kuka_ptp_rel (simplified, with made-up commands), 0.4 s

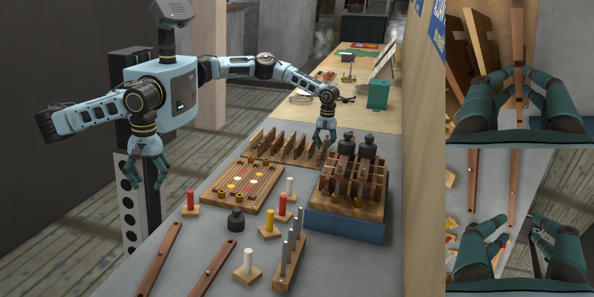R joints 103 114 -81 119 -85 110 -15, 273 -501 217, 0 0 -100, -94 -34 0, 38, tips 19 -27 131, 19 27 131, -19 27 131, -19 -27 131. L joints 96 36 -121 53 -68 71 13, 600 338 49, 0 0 -100, 100 0 0, 5, tips 19 9 131, 19 -13 131, -19 -12 131, -19 10 130. Torso joints 685. Base. Camera 797 -1253 693, -36 85 -39, 92 39 0

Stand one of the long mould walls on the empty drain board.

R: PTP_REL {A1 0.01, A2 0.06, A3 0.00, A4 0.01, A5 0.00, A6 -0.01, A7 -0.05}
R: GRIP(38.1)
L: PTP_REL {A1 5.97, A2 1.88, A3 0.28, A4 7.00, A5 -0.85, A6 3.55, A7 4.71}
L: GRIP(0.0)
